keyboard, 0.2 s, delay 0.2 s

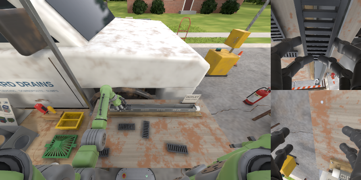R 640 614 124, 42 89 16, -91 42 5, 95, tips 19 -55 147, 18 56 147, -18 56 147, -18 -55 147. L -103 680 468, 41 91 9, 1 -10 100, 51, tips 18 36 147, 18 -31 147, -18 -11 143, -18 12 143. Base. Head 0 45. Camera 1655, 0 71 71, 100 0 0

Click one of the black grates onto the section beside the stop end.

L> a3 f3 w4 x15 thumb 0 -7 -1 index 0 9 -3 middle 0 8 -2 ring 0 -8 -2
